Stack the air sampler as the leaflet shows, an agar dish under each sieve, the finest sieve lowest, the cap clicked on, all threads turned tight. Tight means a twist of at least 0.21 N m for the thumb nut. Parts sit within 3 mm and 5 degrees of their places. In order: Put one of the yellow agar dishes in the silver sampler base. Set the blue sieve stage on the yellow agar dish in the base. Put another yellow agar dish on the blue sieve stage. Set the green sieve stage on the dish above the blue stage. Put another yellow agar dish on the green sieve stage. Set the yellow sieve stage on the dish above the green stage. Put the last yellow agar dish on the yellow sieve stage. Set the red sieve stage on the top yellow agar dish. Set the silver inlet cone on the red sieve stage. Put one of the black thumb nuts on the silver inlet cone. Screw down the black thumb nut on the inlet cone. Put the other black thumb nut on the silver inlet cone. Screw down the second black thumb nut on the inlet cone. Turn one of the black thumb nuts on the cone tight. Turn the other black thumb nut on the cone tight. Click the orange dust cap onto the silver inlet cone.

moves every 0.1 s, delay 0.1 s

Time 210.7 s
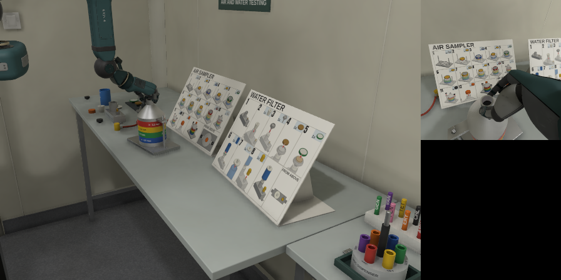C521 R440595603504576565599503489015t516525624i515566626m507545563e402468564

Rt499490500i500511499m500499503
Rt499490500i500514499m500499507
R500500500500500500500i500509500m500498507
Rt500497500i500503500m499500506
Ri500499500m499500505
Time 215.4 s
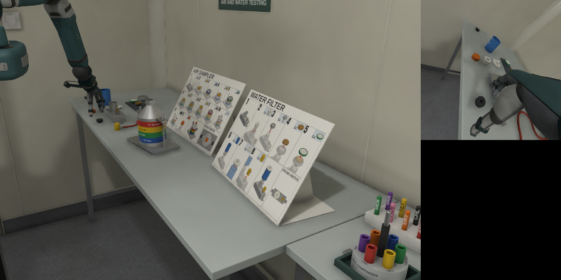C521 R365626672501600500518500598094t515489623i522602625m506595626e356495603

hold
hold
hold
R502508505t500510501i500495501m500494500
R504516511t500517501i500488501m500488500
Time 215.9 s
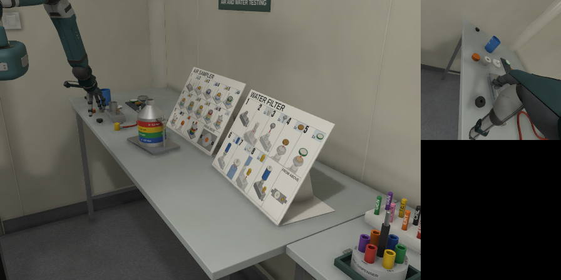C521 R366627673501600500518500598096t515490624i524604625m506605625e356497603

R503521510t500515501i500487501m500488500
R502520506t500513500i500489500m500488500
R501517501t500512500i500489500m500488500
R501514500t500506500i500489500m500488500
R500509499t500505500i500491500m500495500
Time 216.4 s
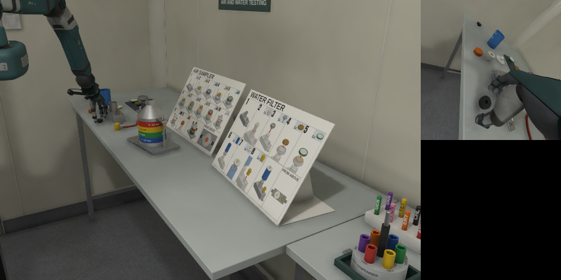C521 R367637676501600500518500598057t515512624i524584626m506584625e357508604

R500503500i500496500m500495500
Ri500500499m500499500
Rt500507499i500498499m500496499
Rt500504500i500495500m500495500
Rt500504500
Rt500503500i500496500m500496500
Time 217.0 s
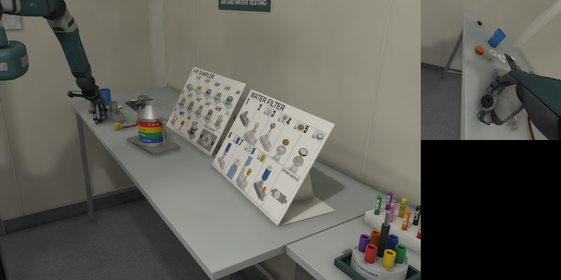C521 R367637676501600500518500598044t515518624i524577625m506577625e357508604

Rt500503500i500495500m500495500
Rt500503500i500495500m500495500
Rt500503500i500496500m500495500
Rt500503500i500495500m500495500
Rt500503500i500496500m500495500
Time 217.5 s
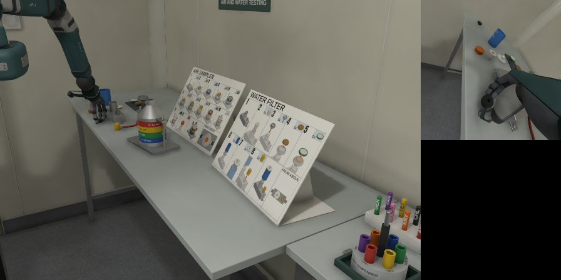C521 R367637676501600500518500598033t515522624i524570625m506570625e357508604

Rt500498500i500496500m500495500
Ri500495500m500495500
Rm500495500
Ri500495500m500495500
Ri500495500m500495500
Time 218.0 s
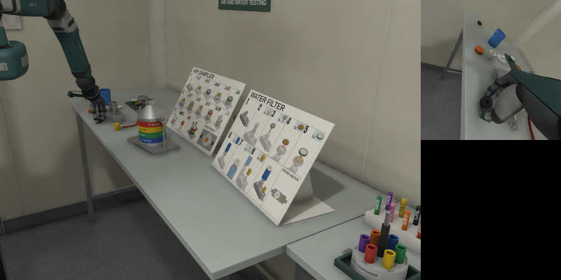C521 R367637676501600500518500598027t515521624i524563625m506562625e357508604

Ri500495500m500495500
Rt500503500i500499500m500499500
Rt501510499i500498499m500498498
Rt501517497i499496498m500496497
Rt501518496i499493497m500493496
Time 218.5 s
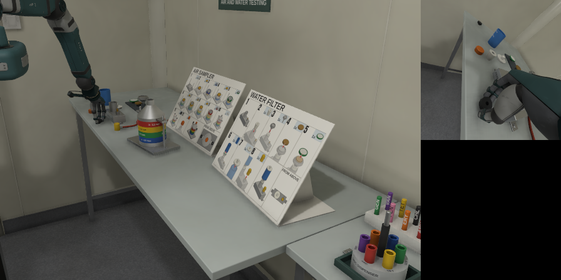C521 R367637676501600500518500598024t515521624i524560626m506560625e357508604

hold
Ri498491498m499491497
hold
hold
R500489500
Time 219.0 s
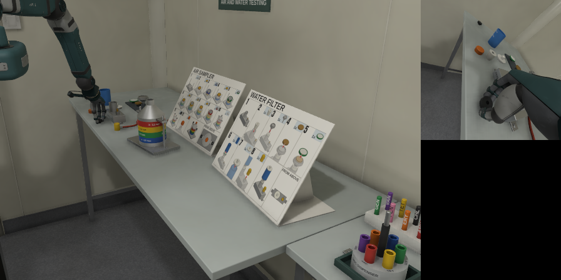C521 R367637676501600500518500598022t515523624i524560626m506559625e357508604

R502479499500501500500
R508470494500502500500
R516468486500504500500
R526470478500506500500
R532475472499507500500
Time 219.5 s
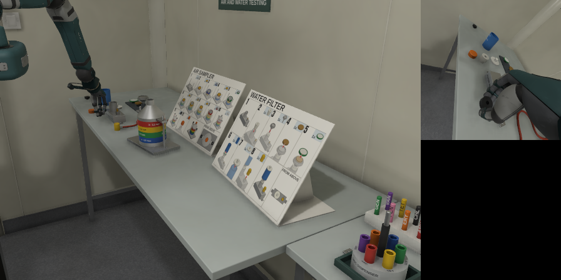C521 R371625672500600501522499598022t515523624i524560626m506559625e360493602

R535479468499508500500
R536482466499508500500
R537483465500509500500
R538483466500509500500
R538482467499509500500
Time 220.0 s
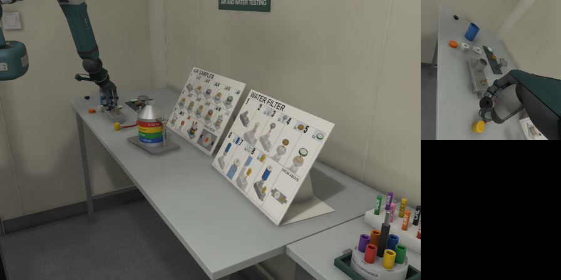C521 R390614655500600501537499593022t515523624i524560626m506559625e371479594

R538482468499509500500
R539482468499510500500
R539482468500510500500
R536482470500509500500
R532484473499508500500
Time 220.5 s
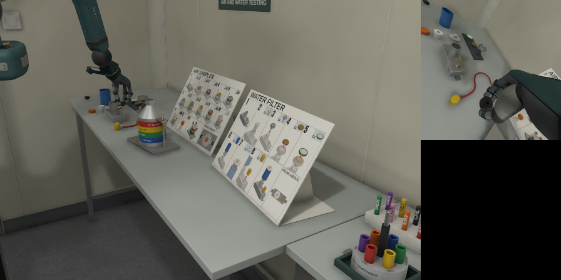C521 R409605638500600500553500585022t515523624i524560626m506559625e381469584

R527487476499507500500
R522489480500506500500
R517491485500504500500
R512494489500503500500
R508497493500502500500
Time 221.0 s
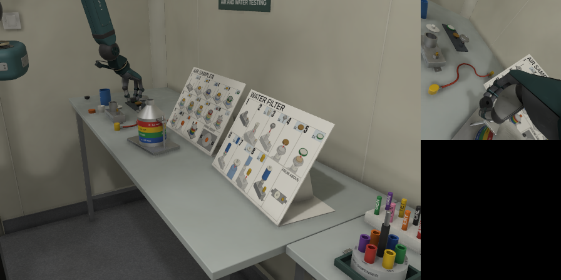C521 R420598628500600500561500579022t515523624i524560626m506559625e386464577

R506498495t501516496i499491496
hold
R501499499500500500500
hold
hold
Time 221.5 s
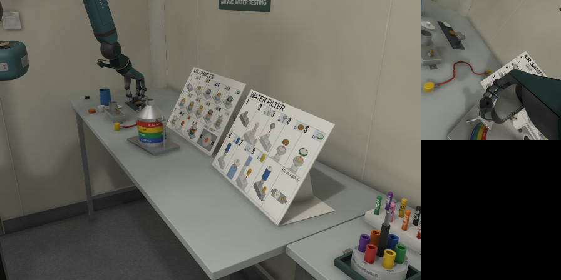C521 R422598627500600500563500578022t514522624i524559625m506559625e386463576

hold
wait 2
R509500492500502500500
R516501486500505500500t503517497
R516505486500505500500
R511509490500503500500
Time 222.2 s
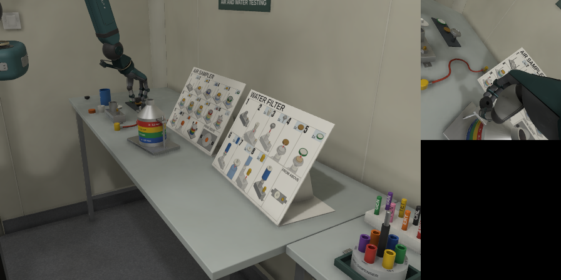C521 R427598622500600500567500575022t515522624i524559625m506559625e389464575

R506510495
R502510498
R500510499
R500509499
R500506500
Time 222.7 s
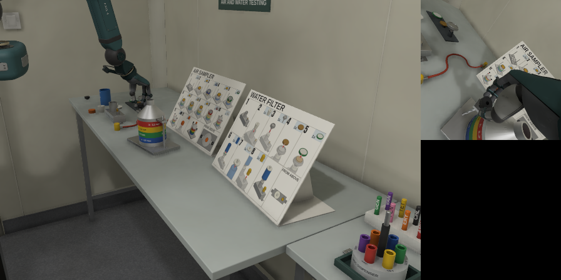C521 R428604621500600500567500574022t515522625i524560625m506559625e391468576

Rt501513497i498494498m500495498
Rt500504499i499498499m500498499
Rt500499500i500501500m500501500
Rt500497500i501503500m500503500
Rt500495500i501505500m500505500
Rt500488500i500517500m500519500
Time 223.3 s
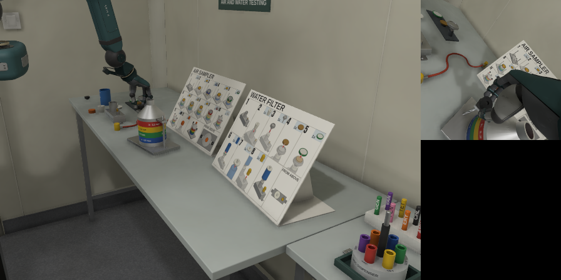C521 R428604621500600500567500574029t515519625i525563625m506562626e392469576

Rt500492500i499515500m500517500
Rt500499500i499510500m501511500
Rt500504500
hold
hold
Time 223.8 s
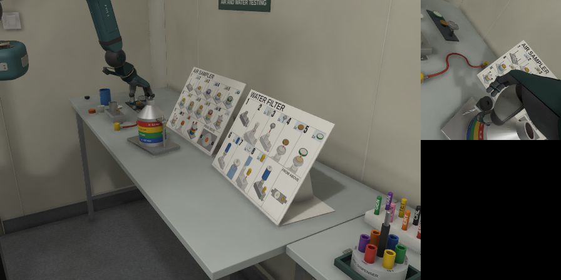C521 R428604621500600500567500574048t515515625i524578625m507578626e392469576

hold
R501499500501500499500t500490500i500510500m500510500
hold
R501498500503500497500i500508500
R501497501505500496500
R502497501505500495500
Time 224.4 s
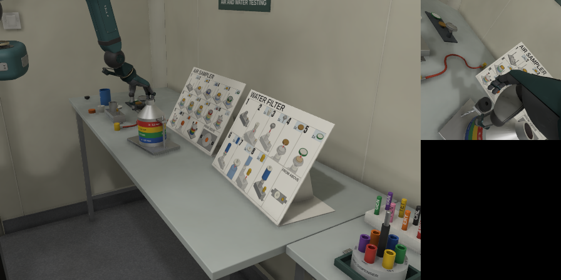C521 R429603622504600504567494574067t515506625i524588625m507588626e392469576

R502498501505500495500
R502498501505500495500
R501498502505500496500
R498499509503499497500
R496500517501497499500
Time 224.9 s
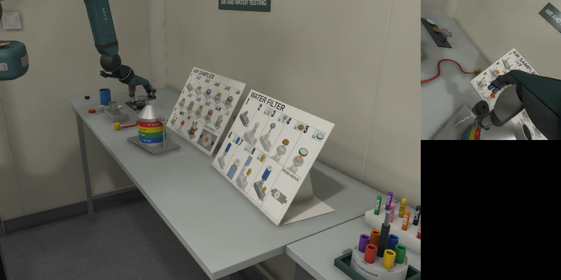C521 R430602624512599512566483573067t515506625i524588625m507588626e392470577

R501500519
R508500516
R512500512
R514500508501501500500t498508500
R515500503501502499500t494510500
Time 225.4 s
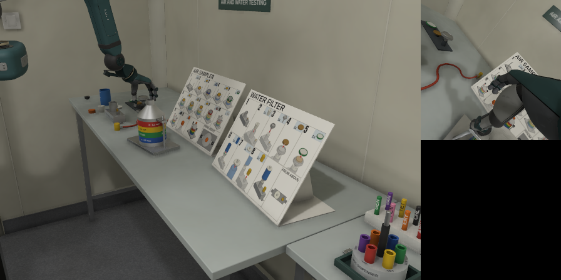C521 R432602631511599513565483574075t523498624i524588625m507588626e392472578

R516500498500502499500t490512500
R514500492500502499500t489509501
R510500488500502499500t484508501
R502501485499501500500t484499500
R494501486t487496499
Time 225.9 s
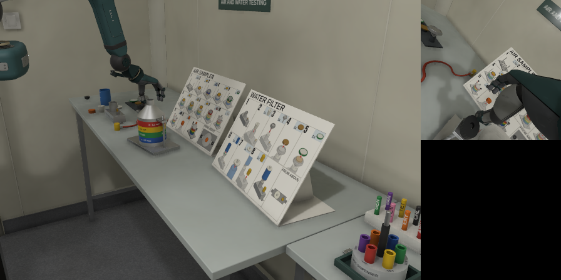C521 R439603626512599512569483571060t514513625i524588625m507588626e395473576

R489500490t492494499
R488500494t502494500
R488500498500498500500t507495501
R487500503500497500500t507497501
R488500509500497500500t507499501
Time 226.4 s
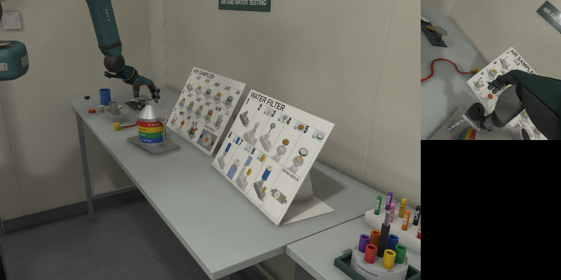C521 R433603624512598512567483573068t509505624i524588625m507588626e393471576

R491500513500497500500t508501500
R497500515t509503500
R504500514t507506500
R510500512t504508501
R513500509t500509501
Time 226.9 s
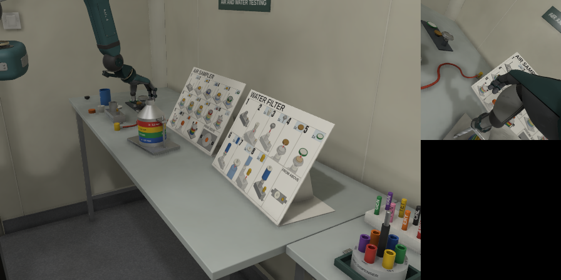C521 R431603630511599513564483575073t522500624i524588625m507588626e391472579

R515500503500502500500t496509501
R515500497500503500500t494507500
R513500491
R509500488500502499500t490500500
R502501485500502500500t488495500
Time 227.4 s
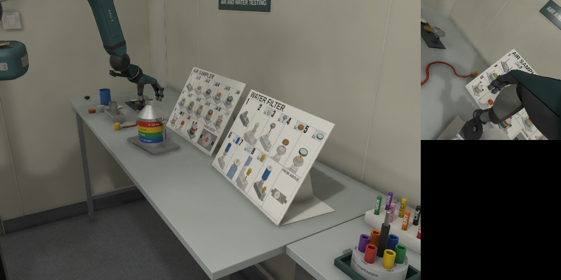C521 R438602629512598512568483572057t521516624i524588625m507588626e394473577

R496501485t489491500
R491501488t492488499
R488501492t497488499
R486501498500498500500t500491499
R486501503500497500500t502495500
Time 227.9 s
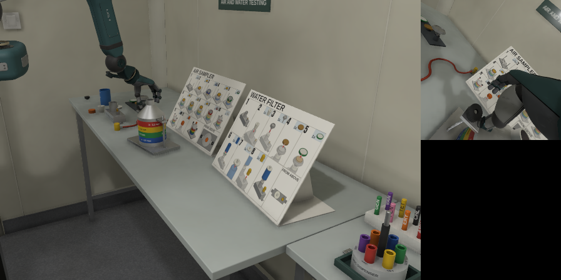C521 R434603624512599512568483572069t509504623i524588625m507588626e393471576

R489500508500497500500t504497500
R492500511500497500500t505500501
R498500514t505502501
R503500514500499500500t506504501
R509500513t505507501
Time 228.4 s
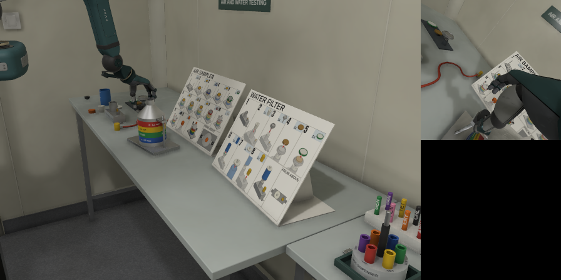C521 R430603629511599512564483575076t515497624i524588625m507588626e391472578

R513500509501501500500t502510501
R516500504501502500500t498512501
R516500499500502499500t493513501
R511500497500501499500t491510500
Rt487507500
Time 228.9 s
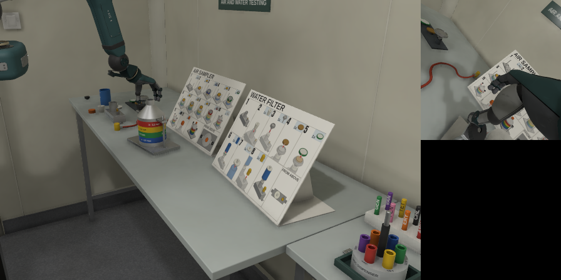C521 R437603631512599513567483572062t525511625i524588625m507588626e393474578

Rt486500499
Rt487497499
Rt489494499
Rt494492500
R501500496500501500500t498491500
